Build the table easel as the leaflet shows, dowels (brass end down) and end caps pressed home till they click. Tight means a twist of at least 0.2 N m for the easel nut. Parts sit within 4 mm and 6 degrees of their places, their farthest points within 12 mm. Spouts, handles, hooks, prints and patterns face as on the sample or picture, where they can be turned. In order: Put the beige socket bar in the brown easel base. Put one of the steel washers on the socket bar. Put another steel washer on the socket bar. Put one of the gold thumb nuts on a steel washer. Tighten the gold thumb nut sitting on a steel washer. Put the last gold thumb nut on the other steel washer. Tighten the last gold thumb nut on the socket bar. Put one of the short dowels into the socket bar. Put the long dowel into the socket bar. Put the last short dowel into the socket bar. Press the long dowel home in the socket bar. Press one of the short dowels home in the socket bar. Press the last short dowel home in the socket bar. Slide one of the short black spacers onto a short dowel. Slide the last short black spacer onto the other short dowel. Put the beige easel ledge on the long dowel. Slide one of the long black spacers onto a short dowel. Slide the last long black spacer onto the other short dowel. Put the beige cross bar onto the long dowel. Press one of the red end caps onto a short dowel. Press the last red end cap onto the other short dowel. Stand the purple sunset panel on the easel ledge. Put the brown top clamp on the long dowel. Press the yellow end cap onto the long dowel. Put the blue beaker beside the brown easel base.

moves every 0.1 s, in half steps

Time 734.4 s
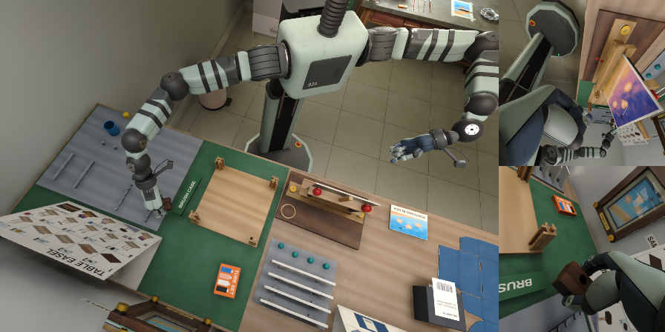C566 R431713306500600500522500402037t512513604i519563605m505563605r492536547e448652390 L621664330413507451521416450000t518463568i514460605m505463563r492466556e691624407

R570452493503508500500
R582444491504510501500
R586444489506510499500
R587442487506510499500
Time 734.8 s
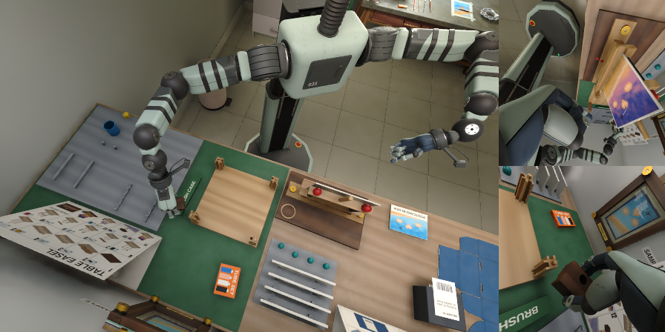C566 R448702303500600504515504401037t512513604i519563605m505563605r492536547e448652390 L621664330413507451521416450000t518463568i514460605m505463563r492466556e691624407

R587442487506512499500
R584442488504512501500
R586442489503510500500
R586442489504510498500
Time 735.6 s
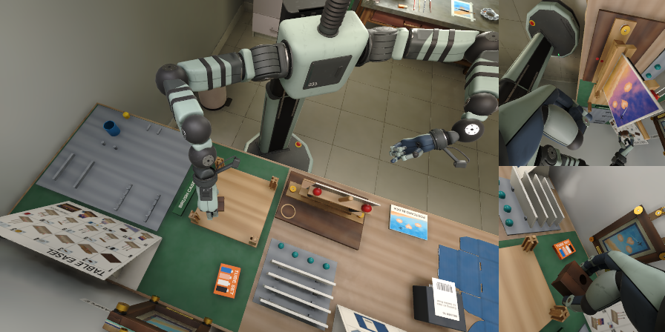C566 R482680298501599510500510401037t512513604i519563605m505563605r492536547e454629375 L621664330413507451521416450000t518463568i514460605m505463563r492466556e691624407

R587446490506512499500e550412453
R591450495506512499500e560404460
R593456502504512498500e568404469
R596462509504512498500e572418471
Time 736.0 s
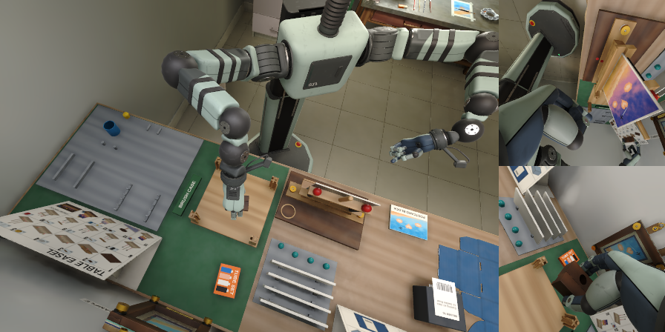C566 R504669296503599514491514401037t512513604i519563605m505563605r492536547e466610366 L622664330413507451521416450000t518463568i514460605m505463563r492466556e691624407

R596466512506512499500e580424473
R599468511506512499500e586434472
R599468511506514499500e588444473
R600470513504514498500e593446479
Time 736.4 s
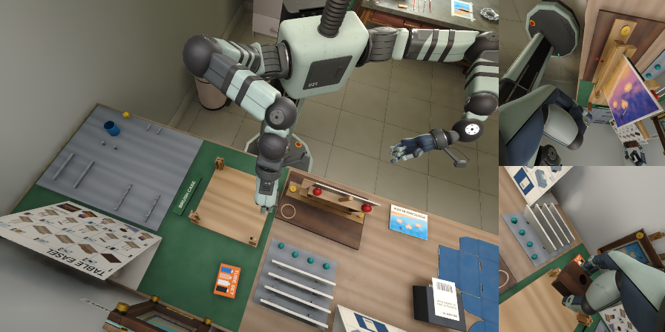C566 R525662298505598518482518403037t512513604i519563605m505563605r492536547e483596361 L622664330413507451521416450000t518463568i514460605m505463563r492466556e691624408

R596470512504512498500
R598468513506512499500t503529492m501485495
R598470513506512499500e605464493
R599470511506512499500
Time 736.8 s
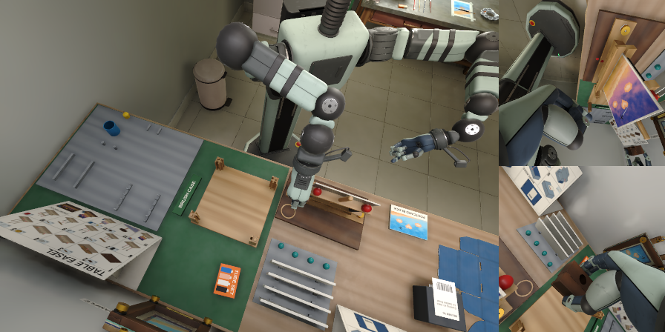C566 R543657300507598521474522406037t512513604i519563605m505563605r492536547e503587359 L622664330413507451521416450000t518463568i514460605m505463563r492466556e691624408

R594470511504512501500e606478505
R596474509504512498500e607486507
R589480504503510500500
R581496495503506500500
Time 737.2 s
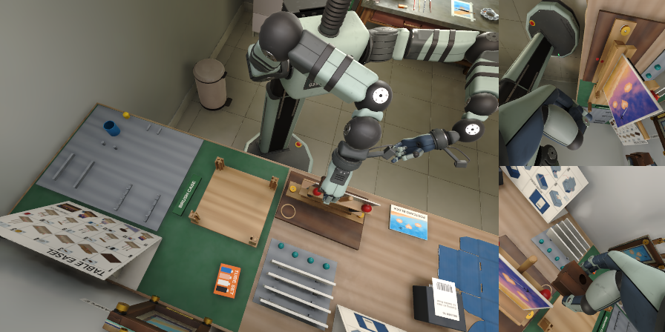C566 R567651302509597523466525409037t512513604i520563605m506563605r492536547e525584361 L622664330413507451521416450000t518463568i514460605m505463563r492466556e691624408

R570510487
R555518483
R544520485
R530516490498502499500
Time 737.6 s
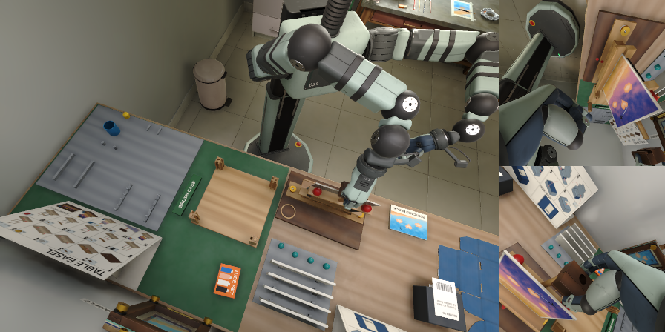C566 R580654299509597525465526410037t512513604i520563605m506563605r492536547e539588358 L622664330413507451521416450000t518463568i514460605m505463563r492466556e691624408

R519508494
hold
R499500502t504529492
hold
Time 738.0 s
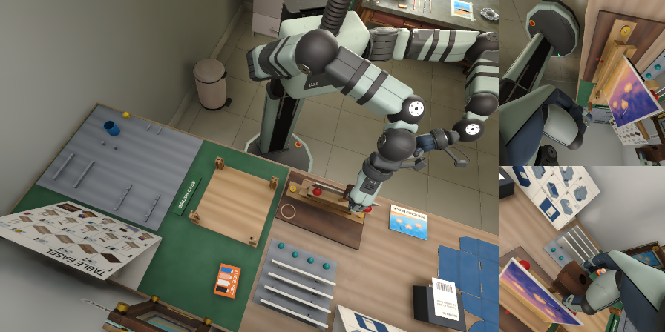C566 R583655298509597524464526410037t513513604i520563605m506563605r492536547e542590358 L622664330413507451521416450000t518463568i514460605m505463563r492466556e691624408

hold
hold
hold
R496500502
R493500502
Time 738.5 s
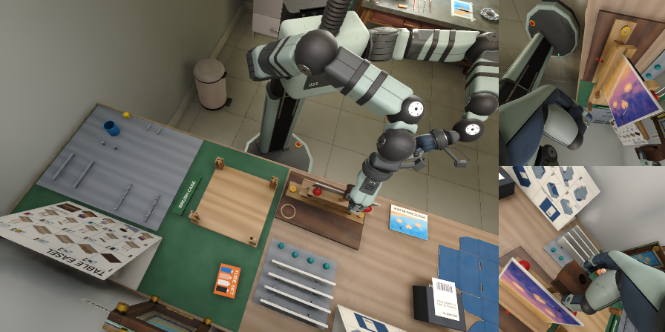C566 R583656298509597524464526410037t514513604i520563605m506563605r492536547e542590358 L622664330413507451521416450000t518463568i514460605m505463563r492466556e691624408

R492500501
hold
hold
hold
R498500503
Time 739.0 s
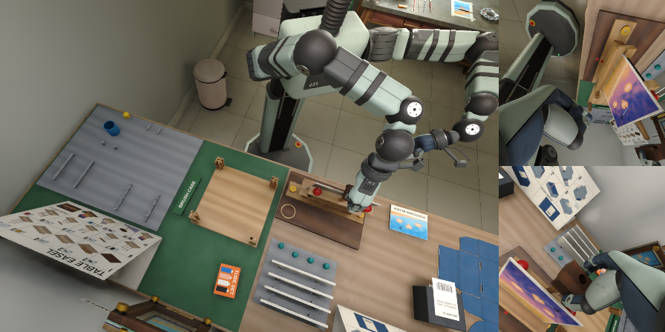C566 R582656297509597524464526410037t514513604i520563605m506563605r492536547e541590358 L622664330413507451521416450000t518463568i514460605m505463563r492466556e691624408

R496502505
R496504505
R498506506501498498500
R498508506
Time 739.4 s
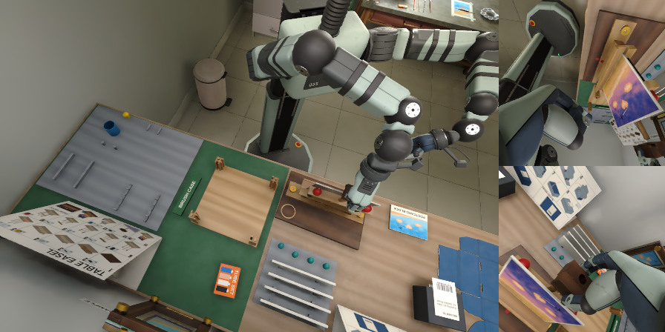C566 R582657298509597524465526410037t514513604i520563605m506563605r492536547e541590357 L622664330413507451521416450000t518463568i514460605m505463563r492466556e691624408

R498510506
R498510506
R498508506
R496508505
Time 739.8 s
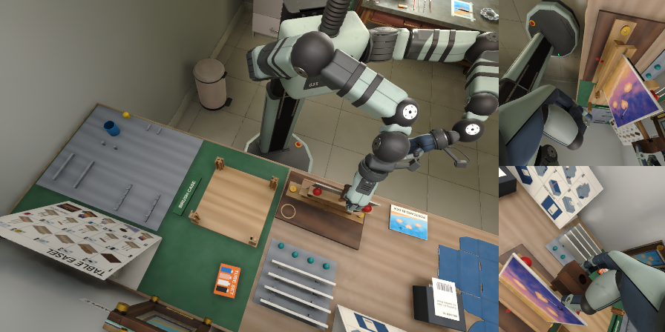C566 R583659299510596524465526410037t514513604i520563605m506563605r492536547e540590357 L622664330413507451521416450000t518463568i514460605m505463563r492466556e691624408

R496510505
R498498503
hold
hold
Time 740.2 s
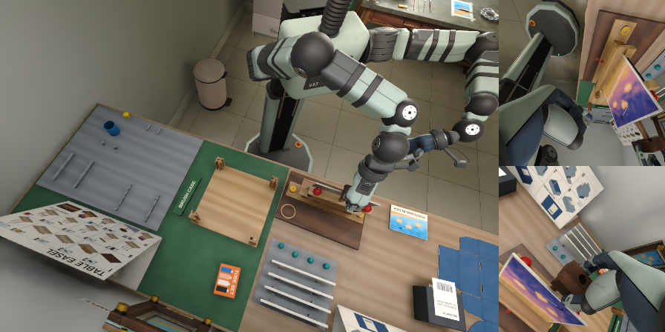C566 R583659299510596525465526410037t514513604i520563605m506563605r492536547e540590356 L622664330413507451521416450000t518463568i514460605m505463563r492466556e691624408

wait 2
Rt501529492i499485497m498485496
hold
R498500503
R496502505
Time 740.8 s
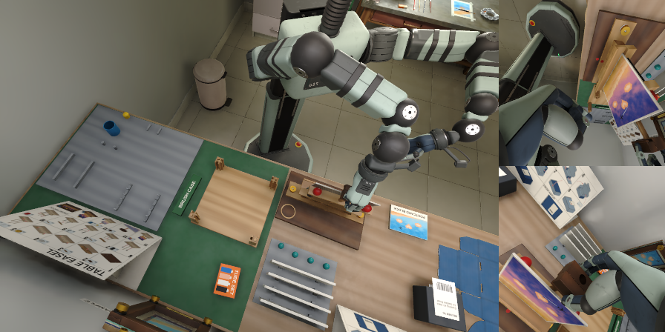C566 R583659299510596524465526410037t513513604i520563605m505563605r492536547e540590357 L622664330413507451521416450000t518463568i514460605m505463563r492466556e691624408

R496506505500498500500
R498508506
R498508506
R498506506497500500500
